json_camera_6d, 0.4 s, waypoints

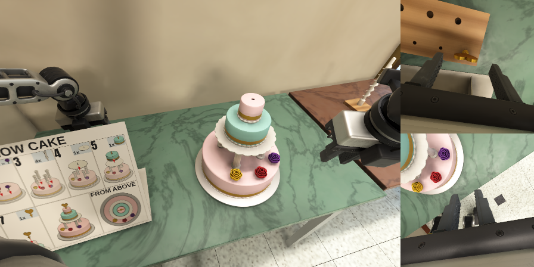R 264 45 366, 4 45 89, 99 10 -9, 25. L -329 4 598, -4 56 83, 97 -17 16, 76. Base. Head 18 46. Camera 575, 0 -69 -72
{"right": {"position": [0.264, 0.045, 0.366], "rotation": [0.133, -0.886, 0.444, 0.990, 0.101, -0.095], "gripper": 0.025}, "left": {"position": [-0.329, 0.004, 0.598], "rotation": [-0.231, -0.811, 0.537, 0.972, -0.171, 0.159], "gripper": 0.076}, "base": [0.000, 0.000, 0.000], "head": [0.315, 0.806]}

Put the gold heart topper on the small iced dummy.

{"right": {"position": [0.265, 0.045, 0.366], "rotation": [0.133, -0.886, 0.444, 0.990, 0.101, -0.095], "gripper": 0.025}, "left": {"position": [-0.330, 0.010, 0.604], "rotation": [-0.241, -0.811, 0.533, 0.970, -0.177, 0.169], "gripper": 0.076}, "base": [0.000, 0.000, 0.000], "head": [0.313, 0.805]}
